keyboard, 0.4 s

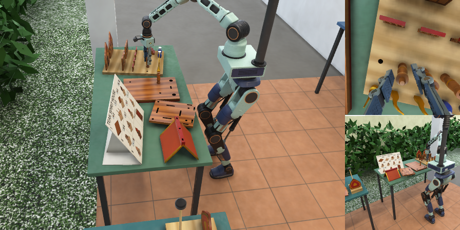R -136 1090 1943, 1 100 0, -49 1 87, 44. Base. Camera 1903, 2 63 78, 100 -4 0

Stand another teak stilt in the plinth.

> s1 x40
